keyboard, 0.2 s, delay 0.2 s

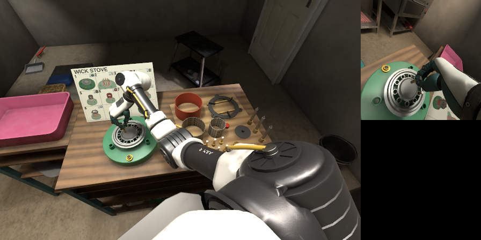R -258 601 449, -5 100 -5, -91 -7 -42, 0, tips 16 42 124, 24 54 125, 5 56 125, -10 43 56, -22 42 51. Base. Head -39 52. Camera 775, 0 79 62, 100 0 0

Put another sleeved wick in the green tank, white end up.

> a4 f4 e1
